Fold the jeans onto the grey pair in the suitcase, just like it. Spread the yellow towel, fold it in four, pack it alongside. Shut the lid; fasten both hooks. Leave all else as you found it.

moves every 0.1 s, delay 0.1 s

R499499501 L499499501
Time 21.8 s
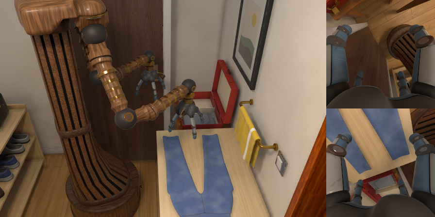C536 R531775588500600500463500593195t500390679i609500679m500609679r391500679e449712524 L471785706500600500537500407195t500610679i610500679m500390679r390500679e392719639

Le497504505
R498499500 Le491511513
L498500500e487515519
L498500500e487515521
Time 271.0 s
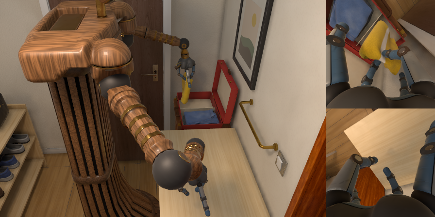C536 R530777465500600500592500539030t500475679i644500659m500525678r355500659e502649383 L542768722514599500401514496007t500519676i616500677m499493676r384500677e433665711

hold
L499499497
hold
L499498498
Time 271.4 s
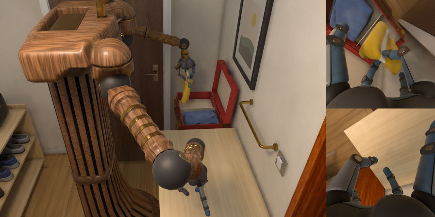C536 R530777465500600500592500539030t500475679i644500659m500525678r355500659e502649383 L542768721514599500401514496007t500519676i616500677m499493676r384500677e433665711

hold
hold
hold
hold
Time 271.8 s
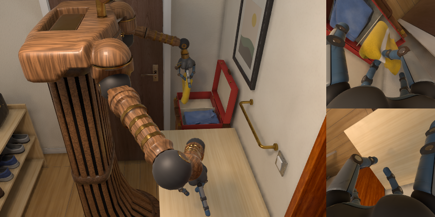C536 R530777465500600500592500539030t500475679i644500659m500525678r355500659e502649383 L542768721514599500401514496007t500519676i616500677m499493676r384500677e433665711

hold
hold
hold
hold
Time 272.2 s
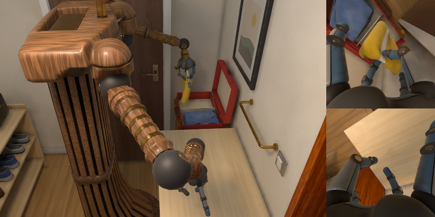C536 R530777465500600500592500539030t500475679i644500659m500525678r355500659e502649383 L542768721514599500401514496007t500519676i616500677m499493676r384500677e433665711

hold
hold
hold
hold
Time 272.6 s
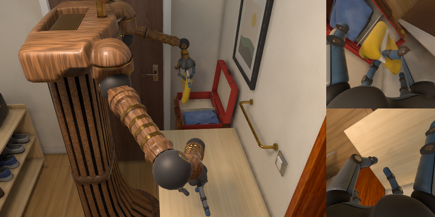C536 R530777465500600500592500539030t500475679i644500659m500525678r355500659e502649383 L542768721514599500401514496007t500519676i616500677m499493676r384500677e433665711

hold
hold
hold
hold
hold
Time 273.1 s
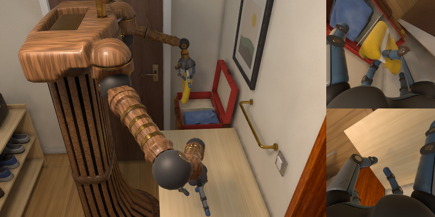C536 R530777465500600500592500539030t500475679i644500659m500525678r355500659e502649383 L542768721514599500401514496007t500519676i616500677m499493676r384500677e433665711

hold
hold
hold
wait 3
L499504500
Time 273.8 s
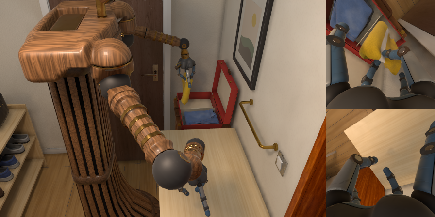C536 R530777465500600500592500539030t500475679i644500659m500525678r355500659e502649383 L542768721514599500401514496007t500519676i616500677m499493676r384500677e433665711

L499509501
L499515502500500501500
L499519503
L500522503e510511498
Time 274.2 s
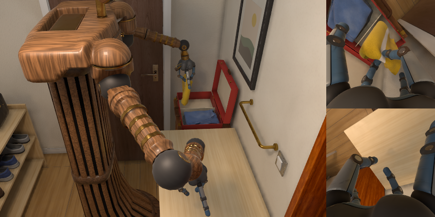C536 R530777465500600500592500539030t500475679i644500659m500525678r355500659e502649383 L542773722514599500401514496007t500519676i616500677m499493676r384500677e435668710

L500522503
L500521502501500501500
L501520501
L508517500500500502500
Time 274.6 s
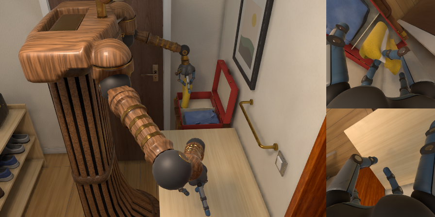C536 R530777465500600500592500539030t500475679i644500659m500525678r355500659e502649383 L543783724512599500401512496007t500520676i616500677m499493676r384500677e438673709

L514514500500499504500
L519510500501499504500
L520508499501500504500e536503496
L521508500500500504500e538501495
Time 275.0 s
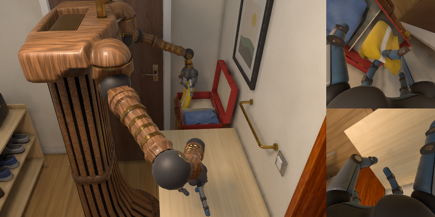C536 R530777465500600500592500539030t500475679i644500659m500525678r355500659e502649383 L548790724507600500400507495007t500520676i616500677m499493676r384500677e449677707

L520509500500500503500
L519510500501500503500
L518511500501500503500
L518512499500500503500
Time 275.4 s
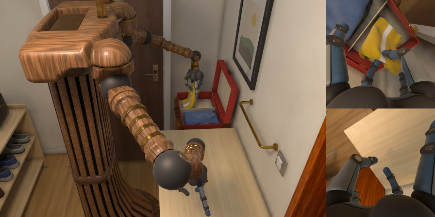C536 R530777465500600500592500539030t500475679i644500659m500525678r355500659e502649383 L558795725502600500400501495007t500520677i616500677m499493676r384500677e464679704

L518513500500500503500
L518513501501500504500
L517514500501500504500
L516514499501500503500
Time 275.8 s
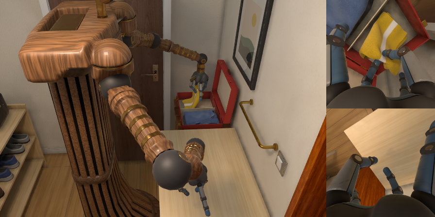C536 R530777465500600500592500539030t500475679i644500659m500525678r355500659e502649383 L566801725496600499400496495007t500520677i616500677m499494676r384500677e480683698

L515514500501500502500
L513514499501500502500
L512512500501500502500
L508509500
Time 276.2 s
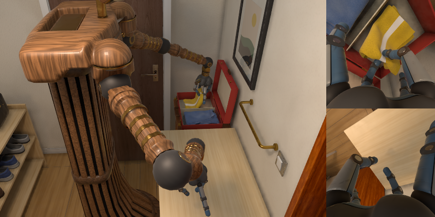C536 R530777465500600500592500539030t500475679i644500659m500525678r355500659e502649383 L573808725491600499401491495007t500520677i616500677m499494675r384500677e495688687

L505506499501500501500
L501502499
hold
hold
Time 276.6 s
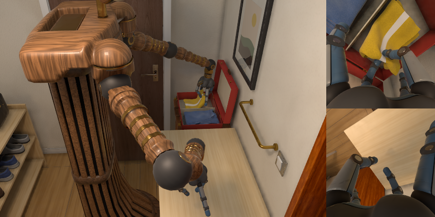C536 R530777465500600500592500539030t500475679i644500659m500525678r355500659e502649383 L576812725489599499401489495007t500520677i616500677m499494675r384500677e504691679

hold
hold
hold
hold
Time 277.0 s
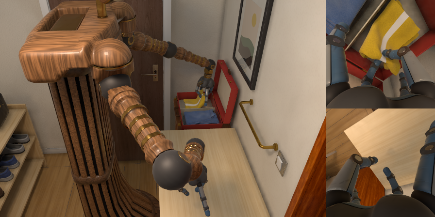C536 R530777465500600500592500539030t500475679i644500659m500525678r355500659e501649383 L575812725489599499401489495007t500520677i616500677m499494675r384500677e504691680

L499498499
Lm501524482
L500499499t500490493i508500496m501512489r492500497
L501499499t500504499i520500489m501490499r480500489
